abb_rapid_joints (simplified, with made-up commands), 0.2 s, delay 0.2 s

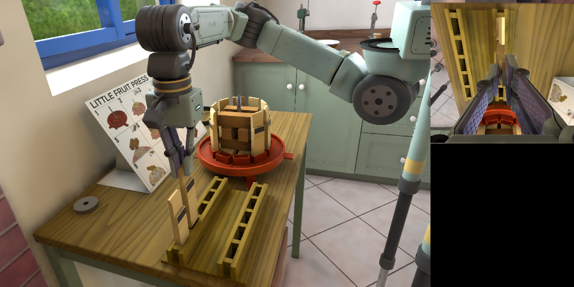R joints 19 112 -79 106 -66 94 1, 583 285 961, 1 0 -100, 100 0 1, 7. Torso joints 607. Base. Camera 329 721 1259, 35 -82 -46, -93 -36 -7
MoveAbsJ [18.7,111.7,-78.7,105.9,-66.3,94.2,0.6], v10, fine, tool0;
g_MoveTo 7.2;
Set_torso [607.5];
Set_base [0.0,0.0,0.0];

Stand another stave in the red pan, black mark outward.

MoveAbsJ [25.8,112.4,-71.1,108.4,-62.5,99.3,12.7], v200, fine, tool0;
g_MoveTo 0.4;
